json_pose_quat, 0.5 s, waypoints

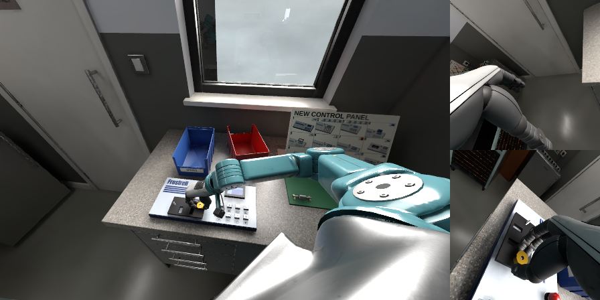R 382 -147 55, 0 -1 -100, 83 56 -1, 22, tips 14 28 124, 24 65 125, 6 65 125. L 419 320 352, 0 0 -100, -100 0 0, 96, tips 15 12 123, 21 -106 124, 4 -106 125. Base. Head -37 41. Camera 105 -51 565, 60 -45 -66, -60 -80 0
{"right": {"position": [0.382, -0.147, 0.055], "rotation": [0.002, 0.468, 0.883, -0.007], "gripper": 0.022, "thumb": [0.014, 0.028, 0.124], "index": [0.024, 0.065, 0.125], "middle": [0.006, 0.065, 0.125]}, "left": {"position": [0.419, 0.320, 0.352], "rotation": [0.000, 0.707, -0.707, 0.000], "gripper": 0.096, "thumb": [0.015, 0.012, 0.123], "index": [0.021, -0.106, 0.124], "middle": [0.004, -0.106, 0.125]}, "base": [0.000, 0.000, 0.000], "head": [-0.643, 0.719]}

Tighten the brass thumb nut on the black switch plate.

{"right": {"position": [0.384, -0.148, 0.055], "rotation": [0.002, 0.023, 1.000, -0.004], "index": [0.024, 0.064, 0.124], "middle": [0.006, 0.066, 0.125]}}
